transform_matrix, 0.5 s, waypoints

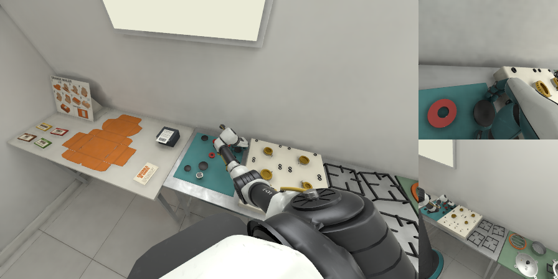R 484 -454 20, 0 0 -100, 1 -100 0, 64, tips 15 7 124, 24 86 126, 6 86 125, -10 40 66, -21 39 60. Base. Head -26 49. Camera 62 -38 760, 59 -28 -75, -44 -90 0
matrix: 1.000 0.006 0.001 0.484 0.006 -1.000 -0.003 -0.454 0.001 0.003 -1.000 0.020; gripper: 0.064; thumb: 0.015 0.007 0.124; index: 0.024 0.086 0.126; middle: 0.006 0.086 0.125; ring: -0.010 0.040 0.066; little: -0.021 0.039 0.060
base: 0.000 0.000 0.000
head: -0.451 0.851

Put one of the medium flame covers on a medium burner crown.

matrix: 1.000 0.006 0.002 0.484 0.006 -1.000 -0.004 -0.454 0.002 0.004 -1.000 0.019; gripper: 0.055; thumb: 0.015 0.012 0.124; index: 0.024 0.082 0.126; middle: 0.006 0.081 0.125
